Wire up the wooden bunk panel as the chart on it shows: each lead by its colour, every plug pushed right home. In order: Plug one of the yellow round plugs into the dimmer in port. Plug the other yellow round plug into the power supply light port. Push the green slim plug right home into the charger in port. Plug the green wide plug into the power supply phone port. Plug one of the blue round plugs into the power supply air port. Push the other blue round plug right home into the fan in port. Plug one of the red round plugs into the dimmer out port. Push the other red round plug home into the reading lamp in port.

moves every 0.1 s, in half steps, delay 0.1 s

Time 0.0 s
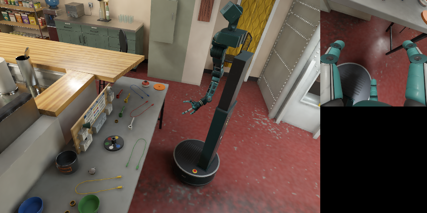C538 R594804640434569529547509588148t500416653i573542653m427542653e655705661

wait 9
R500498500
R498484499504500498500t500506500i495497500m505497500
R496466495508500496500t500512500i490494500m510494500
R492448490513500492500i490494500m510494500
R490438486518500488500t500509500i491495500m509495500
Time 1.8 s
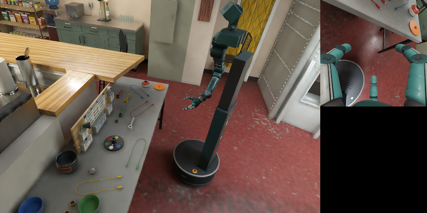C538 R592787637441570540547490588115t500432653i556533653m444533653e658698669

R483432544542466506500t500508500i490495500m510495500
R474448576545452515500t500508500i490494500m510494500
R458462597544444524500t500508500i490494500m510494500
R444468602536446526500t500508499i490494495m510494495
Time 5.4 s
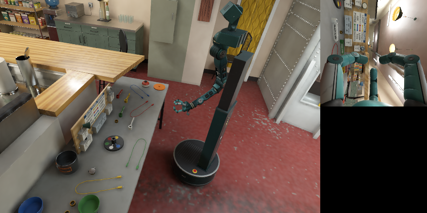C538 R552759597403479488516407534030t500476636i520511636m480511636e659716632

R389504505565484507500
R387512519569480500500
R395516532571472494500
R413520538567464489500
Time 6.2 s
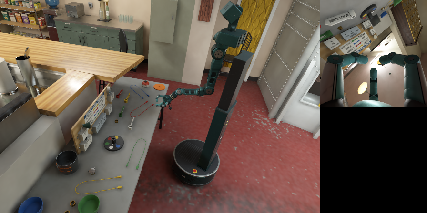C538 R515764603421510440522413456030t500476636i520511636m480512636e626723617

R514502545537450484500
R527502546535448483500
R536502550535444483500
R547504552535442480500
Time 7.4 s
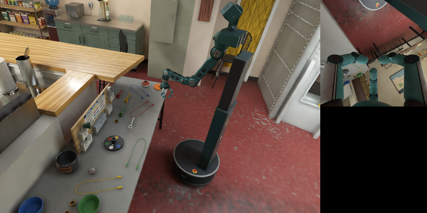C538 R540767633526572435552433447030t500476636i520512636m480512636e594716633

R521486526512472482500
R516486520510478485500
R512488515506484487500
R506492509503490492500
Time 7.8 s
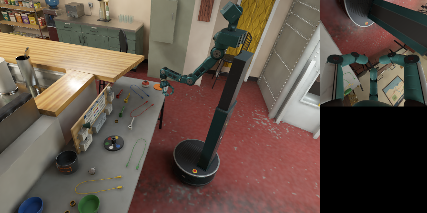C538 R546764639548572449553430451030t500476636i520512636m480512636e588713634

hold
R502498501
hold
hold
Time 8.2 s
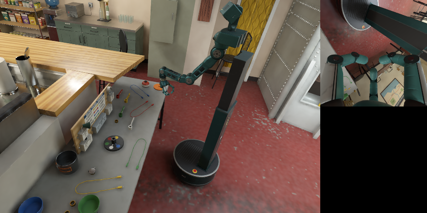C538 R547763641552571452552429453030t500476636i520512636m480512636e587712634

hold
B500500502
B500500508
B500500517
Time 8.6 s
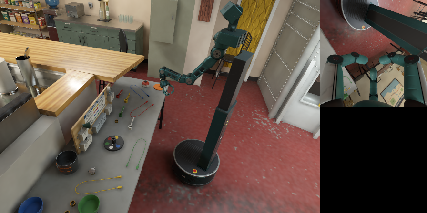C538 R547763641552571452552429453030t500476636i520512636m480512636e587712634

B500500527
R499500497 B499500535
B499500543
R499500497 B499500551
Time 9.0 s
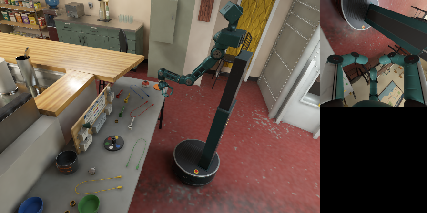C538 R545763632556571457556429457030t500476636i520512636m480512636e585712630

B499500558
B499500564
B499500569
B499500574
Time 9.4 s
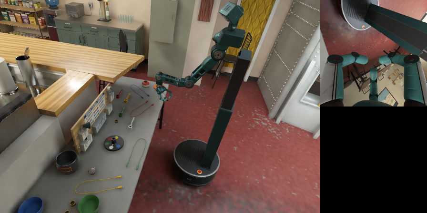C538 R542763615563571467563429467030t500476636i520512636m480512636e582712620

B499500579
B499500582
B499500585
R501500498 B498500586
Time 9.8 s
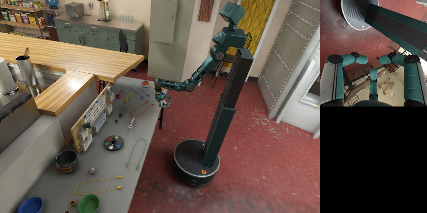C538 R543763591569571482568429483030t500476636i520512636m480512636e581712606

B498500587
B499500586
R500500500 B499500586
B499500584
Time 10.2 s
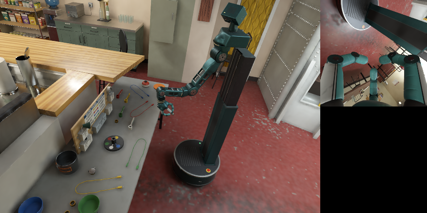C538 R550763566571571500571429500030t500476636i520512636m480512636e583712590

B498500581
B499500576
B499500571
B499500566
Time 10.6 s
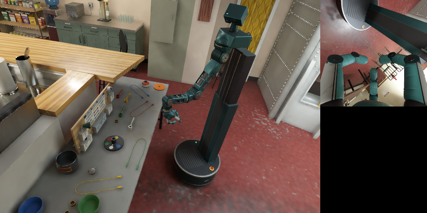C538 R561763546569571516569429516030t500476636i520512636m480512636e589712577

R499500502 B499500560
B499500553
B499500546
B499500538
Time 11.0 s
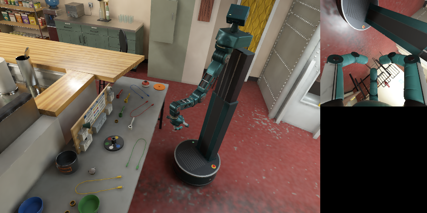C538 R573763533565571527565429528030t500476636i520512636m480512636e595712567

B500500530
R499500502 B500500520
B500500512
B501500505
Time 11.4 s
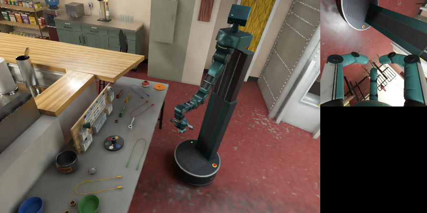C538 R579763528563571532563429533030t500476636i520512636m480512636e599712563

R499500502 B507500505
B517500510
B528500518
B539501525
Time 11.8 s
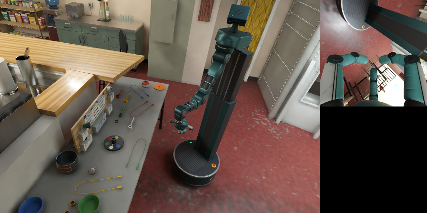C538 R578762525562571534562430534030t500476636i520512636m480512636e597712560

B548501531
B555502536
R498500496 B561502540
B566503543
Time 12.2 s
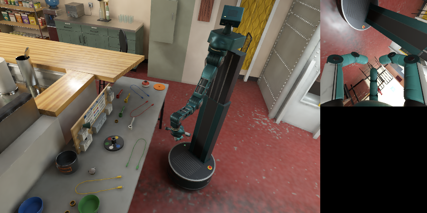C538 R568763506559571539558429540030t500476636i520512636m480512636e586712545

R501500498 B569503544
B571503546
B571503545
B569503545
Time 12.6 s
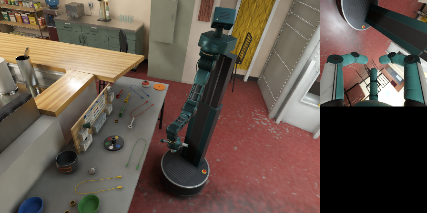C538 R560763483554571546553429546030t500476636i520512636m480512636e571712521

B565503543
B560503539
B554502535
B546502529
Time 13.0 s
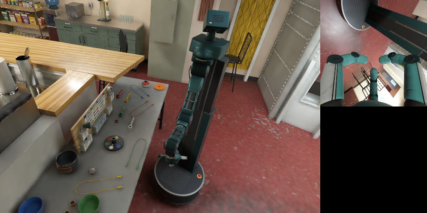C538 R554763453547570553546429553030t500476636i520512636m480512636e561712496

B538501523
B528501517
B517501510
B507500504
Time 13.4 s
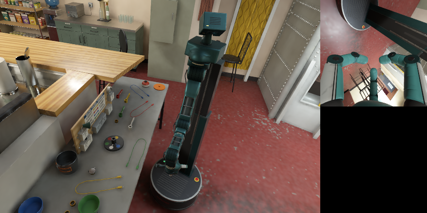C538 R552763438543570556543429556030t500476636i520512636m480512636e556712480

B505500494
B510500484
B517500471
R493504496 B525500458
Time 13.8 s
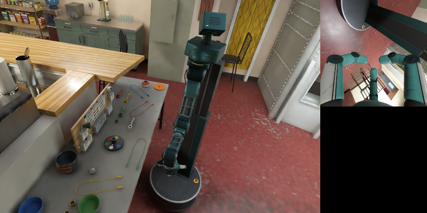C538 R548762438545571555545430555030t500476636i520512636m480512636e553712477

B531499447
R493502496 B537498437
B542498428
R498498503 B546497423
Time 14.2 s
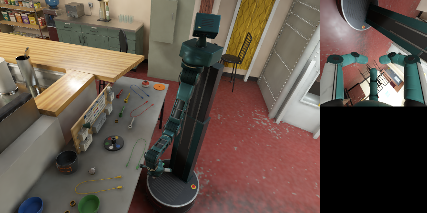C538 R525763432552571548552429548030t500476636i520512636m480512636e538712472

B548496417
B549496415
B550496416
B550496417
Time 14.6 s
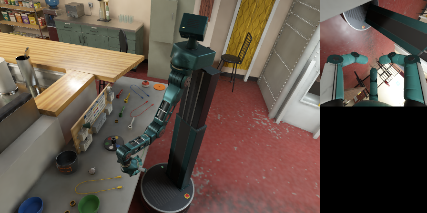C538 R490763431562571534562429534030t500476636i520512636m480512636e513712467

B548496419
B545496425
B541497432
B536497442
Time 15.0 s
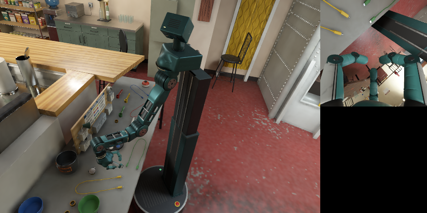C538 R457763439568570519568429519030t500476636i520512636m480512636e486712468

B530498452
B524498462
B517499474
R506498499 B510499485
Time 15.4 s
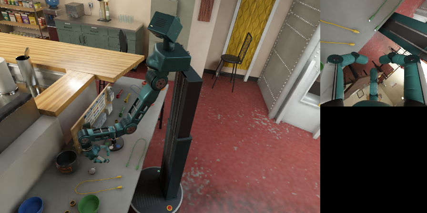C538 R438763446570570510570429510030t500476636i520512636m480512636e470712472

hold
hold
hold
hold
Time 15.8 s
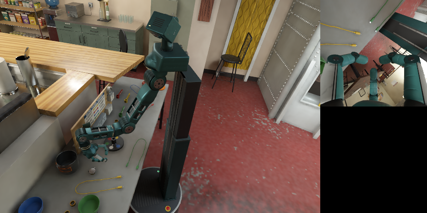C538 R436763447570571509570429509030t500476636i520512636m480512636e467712473

hold
hold
R500502500 B500500500
R500512500e500512500
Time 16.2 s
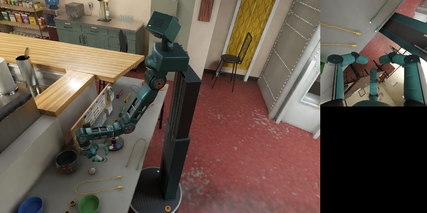C538 R436763447570571509570429509030t500476636i520512636m480512636e467712473

R502526501e500528500
R500540500e500540500
R500550500e500544500
R498554499e500544500
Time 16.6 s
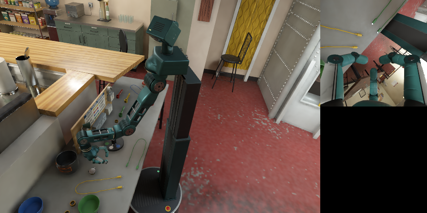C538 R436769447570571509570429509030t500476636i520512636m480512636e467717473

R500548500e500544500
R500546500e500544500
R500542500e500544500
R500542500e500544500
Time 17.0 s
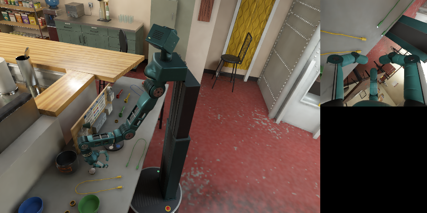C538 R436780447570571509570429509030t500476636i520512636m480512636e467726473

R500542500e500544500
R500544500e500544500
R500542500e500544500
R500542500e500544500
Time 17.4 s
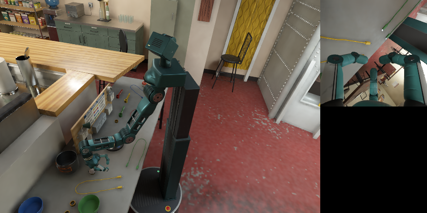C538 R436789447570571509570429509030t500476636i520512636m480512636e467735473

R500536500e500544500
R500526500e500538500
hold
hold
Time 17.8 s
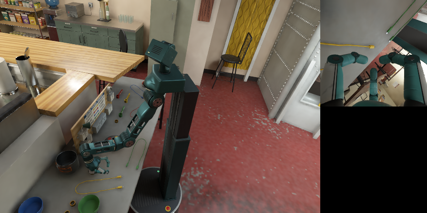C538 R436795447570571509570429509030t500476636i520512636m480512636e467744473

hold
hold
hold
R505502496
R510502492
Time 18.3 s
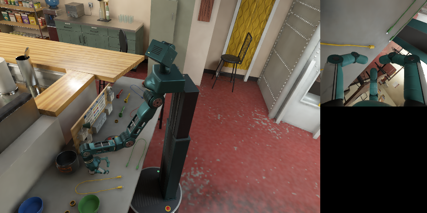C538 R436795447570571509570429509030t500476636i520512636m480512636e467744473

R511500491500498500500
R512500489
R514502490
R513502492
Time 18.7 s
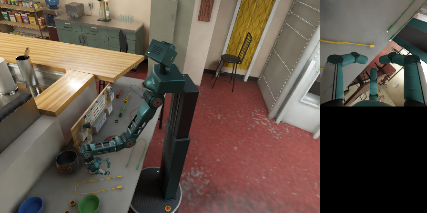C538 R438795445570571509570429510030t500476636i520512636m480512636e468745472

hold
R501500498500498500500
hold
hold
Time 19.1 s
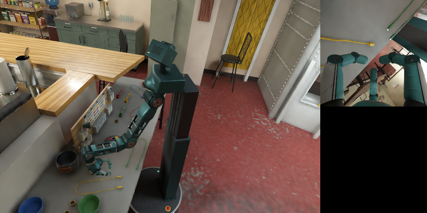C538 R440795444570571510570429510030t500476636i520512636m480512636e469745472

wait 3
Rt500508507i493496502m507496502
hold
Rt500515498i493496502m507496502
Rt500520490i497498503m503498503
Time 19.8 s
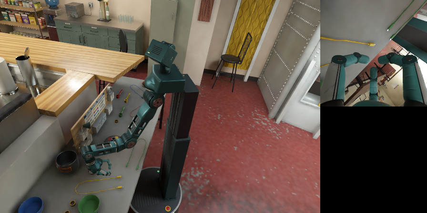C538 R439795444570571510570429510020t500482642i516509638m484509638e469745472

Rt500520489i500500504m500500504
Rt500518487i502501504m498501504
Rt500517486i503502505m497502505
Rt500515486i503502504m497502504
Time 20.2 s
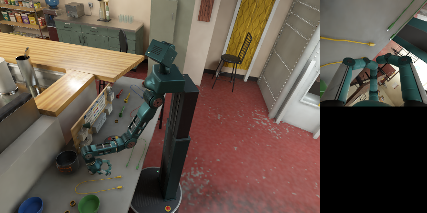C538 R439795444570571510570429510008t500504631i514508642m486508642e469745472

Rt500514488i503502504m497502504
Rt500512488i504502504m496502504
Rt500511488i504502504m496502504
Rt500507492i504502504m496502504
